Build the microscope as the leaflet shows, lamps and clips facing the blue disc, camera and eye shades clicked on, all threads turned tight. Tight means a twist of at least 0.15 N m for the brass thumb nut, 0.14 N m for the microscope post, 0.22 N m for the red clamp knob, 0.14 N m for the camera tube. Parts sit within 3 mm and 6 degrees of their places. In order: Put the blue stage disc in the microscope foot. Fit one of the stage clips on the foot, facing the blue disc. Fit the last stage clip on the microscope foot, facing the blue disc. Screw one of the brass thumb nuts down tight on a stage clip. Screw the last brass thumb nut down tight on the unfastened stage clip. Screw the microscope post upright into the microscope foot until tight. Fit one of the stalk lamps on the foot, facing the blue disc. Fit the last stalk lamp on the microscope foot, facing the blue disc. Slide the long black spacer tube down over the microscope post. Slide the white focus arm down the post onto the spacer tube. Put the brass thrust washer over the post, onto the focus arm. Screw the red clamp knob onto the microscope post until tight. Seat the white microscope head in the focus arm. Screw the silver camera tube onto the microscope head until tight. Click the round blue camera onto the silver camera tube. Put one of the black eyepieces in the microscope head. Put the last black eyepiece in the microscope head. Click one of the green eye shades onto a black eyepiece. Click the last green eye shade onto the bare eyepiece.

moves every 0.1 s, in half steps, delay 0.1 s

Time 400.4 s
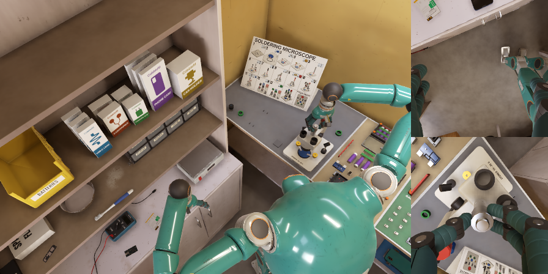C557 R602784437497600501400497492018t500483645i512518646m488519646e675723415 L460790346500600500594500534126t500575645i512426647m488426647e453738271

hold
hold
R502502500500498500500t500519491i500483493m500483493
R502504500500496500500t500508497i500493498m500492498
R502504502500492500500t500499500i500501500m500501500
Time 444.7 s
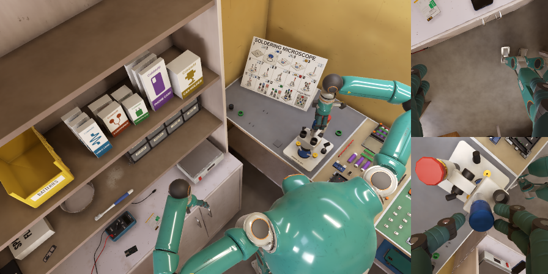C557 R602773438499600497488497401036t500473646i512526647m488526647e673723416 L460790346500600500594500534126t500575645i512426647m488426647e453738271

R520448538500504502500
R537472566502512504500
R551498588502520504500
R557520601502524504500
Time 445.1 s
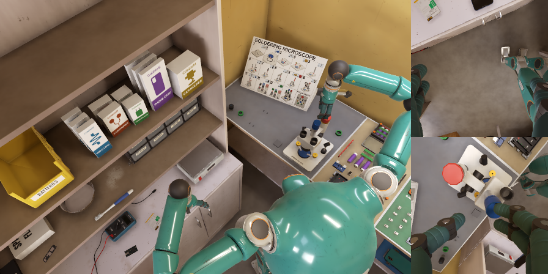C557 R606763446498600498484497401036t500473645i512526647m488526647e673721415 L460790346500600500594500534126t500575645i512426647m488426647e453738271

R557534605504528504500
R555544601504532504500e503520506
R554552596506534505500e499518508
R552560594506534505500e497524512
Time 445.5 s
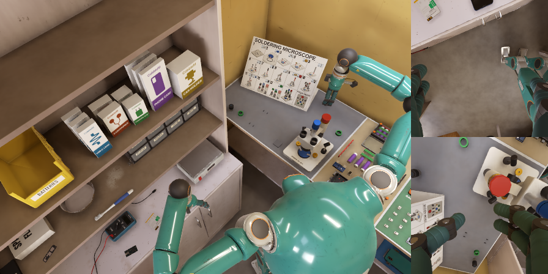C557 R619769467494600499465497407036t500473645i512526647m488526647e674726417 L460790346500600500594500534126t500575645i512426647m488426647e453738271

R551570590505534507500e494528515
R547580586506534505500
R545576581508534505500
R544584577508534505500
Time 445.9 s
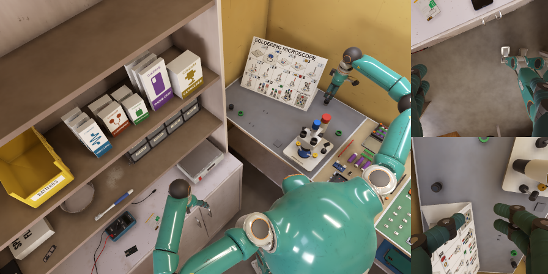C557 R630784487490599504442498418036t500473645i512526647m488526647e673732420 L460790346500600500594500534126t500575645i512426647m488426647e453738271

R542588577508532505500
R540590577508530503500
R539588571508526503500
R535586564506524503500
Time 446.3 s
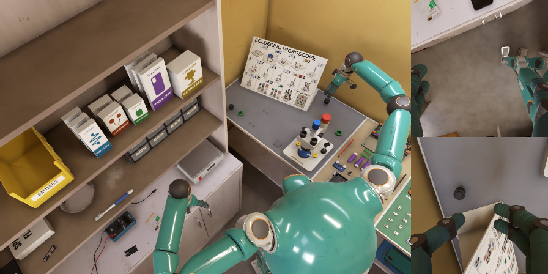C557 R639802504489599511425499434036t500473645i512526647m488526647e667742426 L460790346500600500594500534126t500575645i512426647m488426647e453738271

R525576547504518500500
R511560527
R503538512502502500500
R500518504
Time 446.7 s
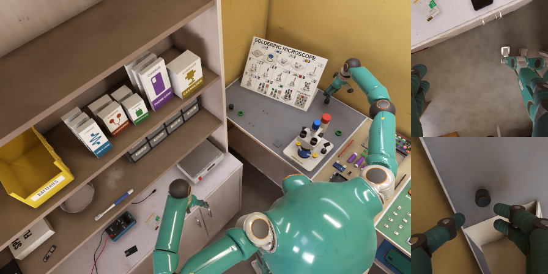C557 R645818514489598515417500444036t500473645i512526647m488526647e658753431 L460790346500600500594500534126t500575645i512426647m488426647e453738271

hold
hold
hold
R494512495
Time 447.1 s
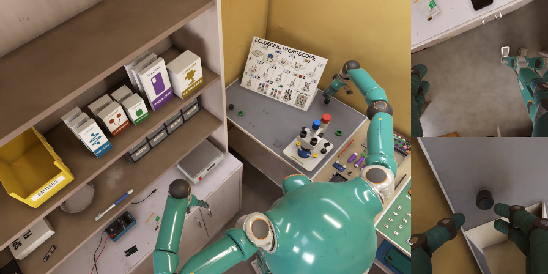C557 R645820515489598516417500444036t500473645i512526647m488526647e657755431 L460790346500600500594500534126t500575645i512426647m488426647e453738271

R489524493
R491538493
R496544496
R498540498
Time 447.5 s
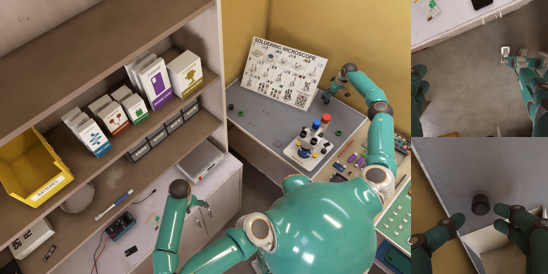C557 R644825513489598516417500444036t500473645i512526647m488526647e658757431 L460790346500600500594500534126t500575645i512426647m488426647e453738271

R500528500
R500514500
R500506500
R500500500
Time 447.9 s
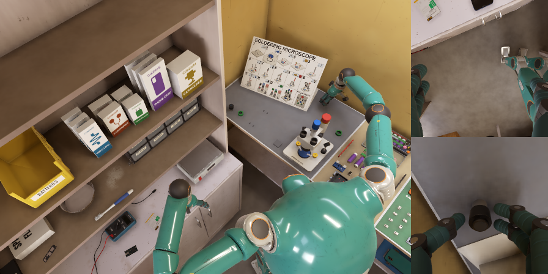C557 R644831513489598516417500444036t500473645i512526647m488526647e657760431 L460790346500600500594500534126t500575645i512426647m488426647e453738271

R500500500500500498500
hold
hold
R502498500t500504500i500496500m500495500
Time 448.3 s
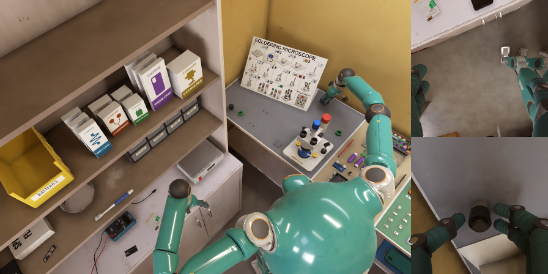C557 R644831513490598516417501444036t500473645i512526647m488526647e657760431 L460790346500600500594500534126t500575645i512426647m488426647e453738271

R502496502t500505500i500495500
Rt500505500i500495500m500494500
Rt500505500i500495500m500494500
R498500500t500505500i500495500m500494500
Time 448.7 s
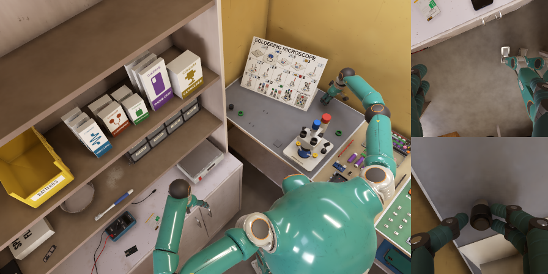C557 R644831514490598516417501444026t500478645i512521647m488521647e657760431 L460790346500600500594500534126t500575645i512426647m488426647e453738271

R498496498t500505500i500495500m500494500
R496480496500498500500t500501500i500499500m500499500
R493458489500492500500t500507497i500495498m500495498
R481436472500468500500t500513495i500491496m500491496
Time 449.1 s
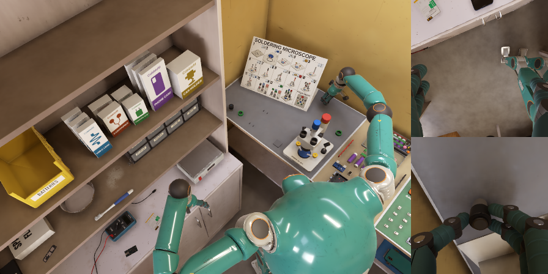C557 R643828513490598516418501443022t500480646i512519647m488518647e658759431 L460790346500600500594500534126t500575645i512426647m488426647e453738271

R469426454500444502500t500517493i500488495m500487495
R462424444500430502500
R460430443500424500500i500488496
R461436447500422500500
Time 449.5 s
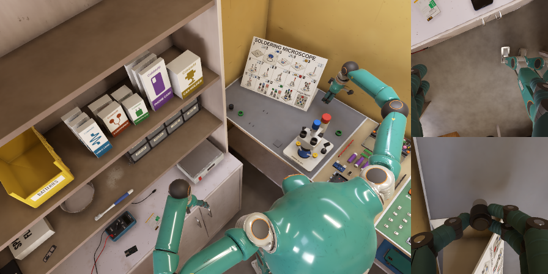C557 R636813503484598510448501414019t500482645i512518646m488516646e667749427 L460790346500600500594500534126t500575645i512426647m488426647e453738271

R463440448500422500500
R463442450500422502500
R467446452500424500500e498474496
R467446454500422500500e494474499
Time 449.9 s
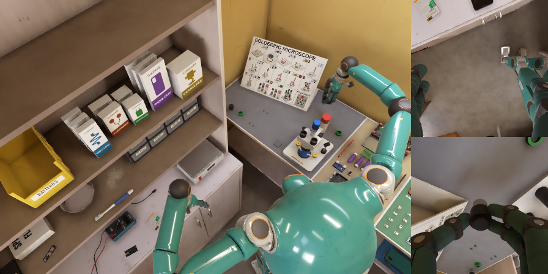C557 R628800491481598500504501400019t500482645i512518646m488516646e671743424 L460790346500600500594500534126t500575645i512426647m488426647e453738271

R469448456500424500500e490480503
R467454456500422500500e487484505
R469448456500422502500
R469452456498422500500
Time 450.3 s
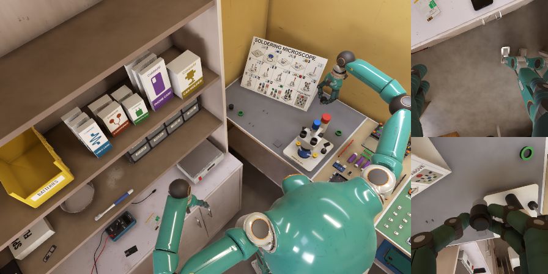C557 R621789481484598490559501419019t500482645i512518646m488516646e669738424 L460790346500600500594500534126t500575645i512426647m488426647e453738271

R468450458500424500500
R467452456500424500500
R467452456500424500500
R469450456500422500500
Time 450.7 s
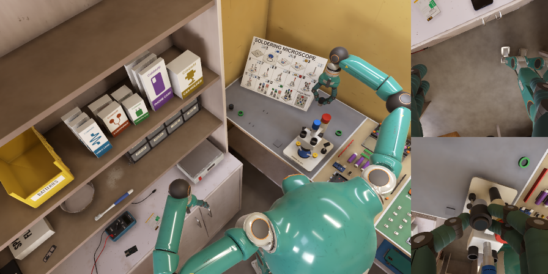C557 R615778472493598483593500464019t500482645i512518646m488516646e666734425 L460790346500600500594500534126t500575645i512426647m488426647e453738271

R467450456500422500500e478474502
R467452454500424500500e476460497
R467448452500422500500e477446489
R467446452500422500500e475440485
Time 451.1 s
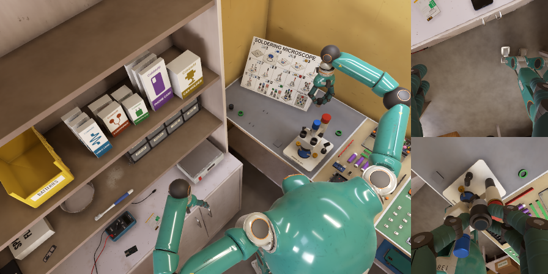C557 R608768462504598482598500521018t500482645i512518646m488516646e661728425 L460790346500600500594500534126t500575645i512426647m488426647e453738271

R465446450500424500500e474436481
R463444450500424502500e474436477
R461442447500424502500e475440475
R460448441500426500500e473444475
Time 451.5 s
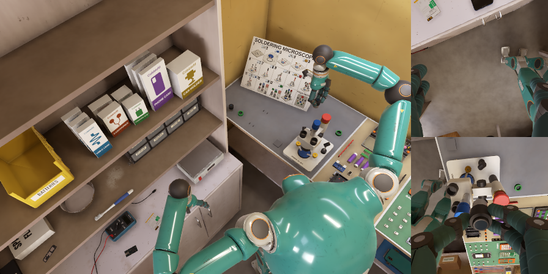C557 R600755451513598487570500572018t500482645i512518646m488516646e655715421 L460790346500600500594500534126t500575645i512426647m488426647e453738271

R459458437500430500500e474452477
R460486441500440500500
R469524452498450500500
R479566470498462502500
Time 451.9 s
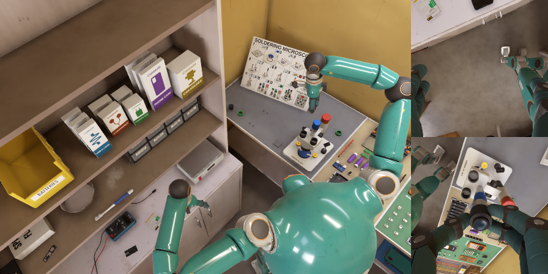C557 R592750439518598495527500596018t500482645i512518646m488516646e650705417 L460790346500600500594500534126t500575645i512426647m488426647e453738271

R490598485500476502500e510530517
R497612494500488500500e508534519
R498606498e504532519
R500584500
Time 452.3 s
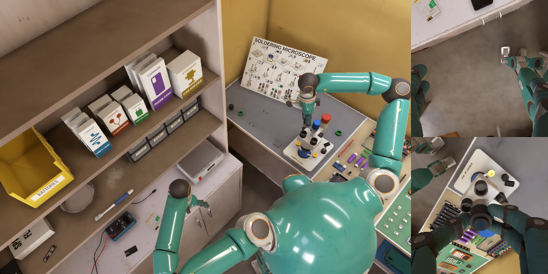C557 R590770436519598498511500599018t500482645i512518646m488516646e651711421 L460790346500600500594500534126t500575645i512426647m488426647e453738271

R500558500
R500526500500500502500
hold
hold
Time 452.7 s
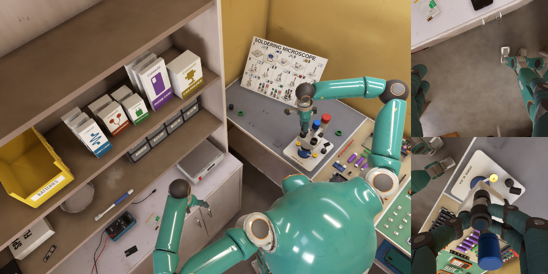C557 R589781436519598497511500599018t500482645i512518646m488516646e651715423 L460790346500600500594500534126t500575645i512426647m488426647e453738271

hold
hold
R502500502502500500500
R506502503504500500500
R506504503
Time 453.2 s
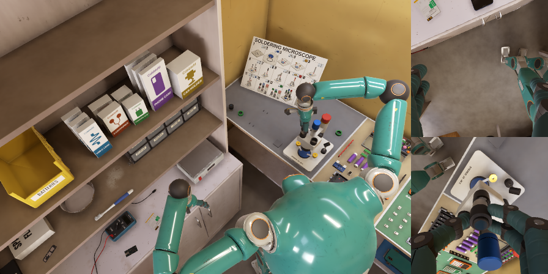C557 R590781436518598498511499599018t500482645i512518646m488516646e651716423 L460790346500600500594500534126t500575645i512426647m488426647e453738271

R504504502502500502500
R502504502502500502500
R502504500502500500500
R502506500
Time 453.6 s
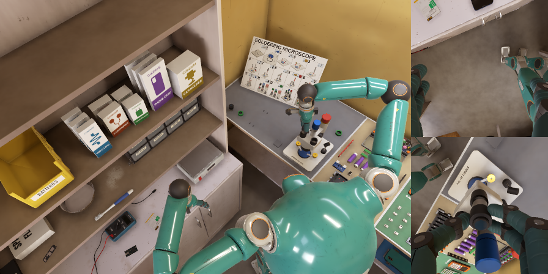C557 R590782436517598500511498599018t500482645i512518646m488516646e653716423 L460790346500600500594500534126t500575645i512426647m488426647e453738271

R500506500
R500506500
R500506500
R500508500
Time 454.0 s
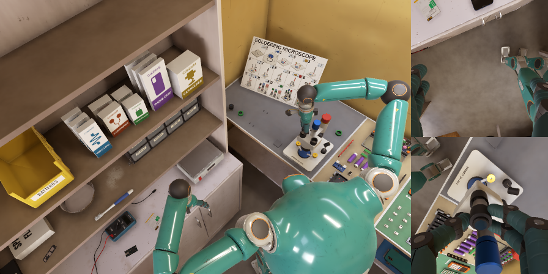C557 R591783436518598500511498599018t500482645i512518646m488516646e653716423 L460790346500600500594500534126t500575645i512426647m488426647e453738271

R500510500
R500510500
R500510500
R500510500
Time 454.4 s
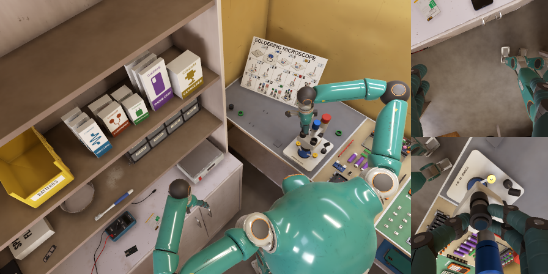C557 R591785436518598500511498599018t500482645i512518646m488516646e653717424 L460790346500600500594500534126t500575645i512426647m488426647e453738271

R500510500
R500512500
R500512500
R500510500
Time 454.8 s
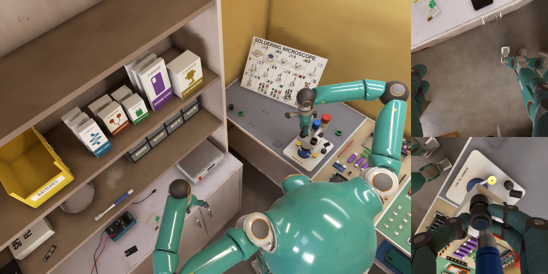C557 R591788436518598500511498599018t500482645i512518646m488516646e652718424 L460790346500600500594500534126t500575645i512426647m488426647e453738271

R500508500
R500506500
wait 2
R500502500t500508497i500493498m500494498
R500500500t500500501i500499500m500500501
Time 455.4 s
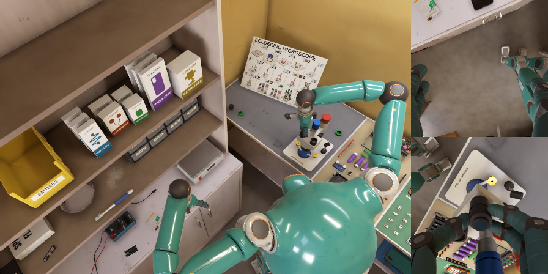C557 R591789436518598501511497599020t500481645i512518646m488517647e652719425 L460790346500600500594500534126t500575645i512426647m488426647e453738271

Rt500498500i500502500m500502500
Rt500498500i500503500m500503500
Rt500497499i500504499m500504499
R500496500t500497500i500504500m500504500
R500480500i500502500m500504500
R500462502t500498500m500503500
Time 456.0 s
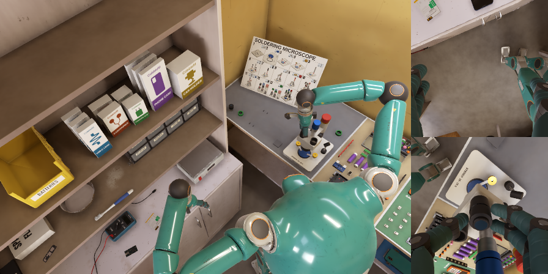C557 R591788436518598500511498599028t500477645i512523646m488521646e652719425 L460790346500600500594500534126t500575645i512426647m488426647e453738271

R499444512i500501500
R495438524e491478491
R489450547t500499500e480482496
R484470571
